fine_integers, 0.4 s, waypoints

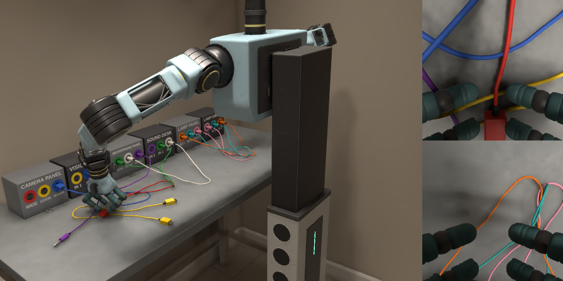R 330 -369 141, 0 0 -100, -25 97 0, 24, tips 19 -20 109, 19 20 109, -19 20 109, -19 -20 109. L 378 359 8, 4 -13 -99, -93 -36 1, 21, tips 19 18 109, 19 -19 109, -19 -19 109, -19 19 109. Base. Camera -640 1024 641, 61 -72 -33, -77 -64 -4
33000,-36885,14122,3982,-31149,-59,2436,1856,-2021,10928,1857,2035,10907,-1857,1986,10918,-1857,-2030,10918,37793,35921,792,25191,-17322,1637,2106,1856,1822,10922,1857,-1904,10926,-1857,-1882,10937,-1857,1885,10931,0,0,0

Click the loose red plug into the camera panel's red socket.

32968,-36913,14116,3982,-31152,-74,2461,1856,-2017,10933,1857,2030,10876,-1857,1979,10927,-1857,-2023,10928,37807,35864,-43,25185,-17357,1689,772,1856,1073,10922,1857,-1169,10923,-1857,-1739,10940,-1857,1891,10920,-25,-30,-3
